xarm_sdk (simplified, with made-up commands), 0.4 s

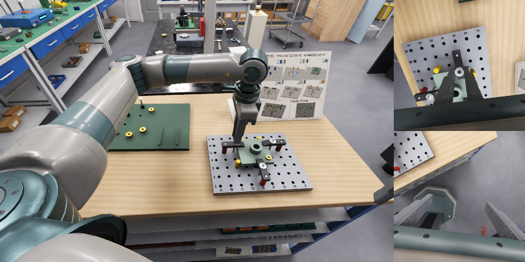R 453 -261 223, 0 0 -100, 0 -100 0, 128. L 569 144 108, 0 0 -100, 86 51 0, 22. Base. Head 31 45. Camera 126 41 573, 60 36 -71, 51 -86 0
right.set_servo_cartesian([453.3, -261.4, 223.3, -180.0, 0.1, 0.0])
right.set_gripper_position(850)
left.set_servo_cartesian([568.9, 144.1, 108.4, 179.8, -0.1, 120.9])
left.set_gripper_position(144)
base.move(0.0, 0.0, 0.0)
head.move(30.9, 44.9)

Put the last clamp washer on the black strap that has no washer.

right.set_servo_cartesian([453.4, -261.4, 223.3, -180.0, 0.1, 0.0])
left.set_servo_cartesian([569.3, 145.5, 105.9, 179.7, -0.1, 120.9])
left.set_gripper_position(0)
base.move(0.1, -0.1, 0.0)
